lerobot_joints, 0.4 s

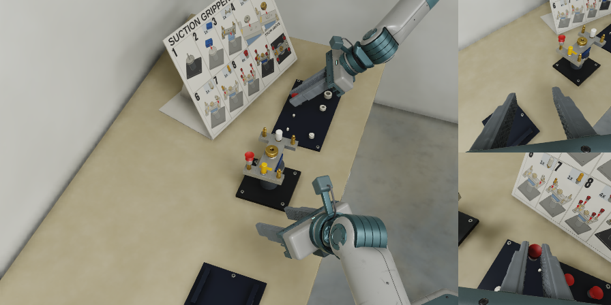R joints 103 53 -117 122 -138 50 74, 678 -230 958, 68 20 -71, 29 -96 0, 20. L joints 110 73 -99 131 -101 51 31, 581 263 1093, 60 -42 -68, -57 -82 0, 58. Torso joints 682. Base. Camera 428 942 2062, 23 -63 -75, -94 -35 1
{"right_j1.pos": 103.0, "right_j2.pos": 53.3, "right_j3.pos": -116.6, "right_j4.pos": 122.2, "right_j5.pos": -138.0, "right_j6.pos": 50.2, "right_j7.pos": 74.3, "right_grip.pos": 15, "left_j1.pos": 109.9, "left_j2.pos": 73.0, "left_j3.pos": -99.4, "left_j4.pos": 131.5, "left_j5.pos": -101.5, "left_j6.pos": 50.9, "left_j7.pos": 30.6, "left_grip.pos": 45, "t1.pos": 681.6, "forward.pos": 0.0, "left.pos": 0.0, "turn_left.pos": 0.0}

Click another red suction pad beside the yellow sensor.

{"right_j1.pos": 110.2, "right_j2.pos": 46.3, "right_j3.pos": -113.6, "right_j4.pos": 123.8, "right_j5.pos": -127.0, "right_j6.pos": 51.4, "right_j7.pos": 70.2, "right_grip.pos": 0, "left_j1.pos": 109.9, "left_j2.pos": 73.0, "left_j3.pos": -99.3, "left_j4.pos": 131.4, "left_j5.pos": -101.4, "left_j6.pos": 50.9, "left_j7.pos": 30.6, "left_grip.pos": 45, "t1.pos": 681.3, "forward.pos": 0.0, "left.pos": 0.0, "turn_left.pos": 0.0}
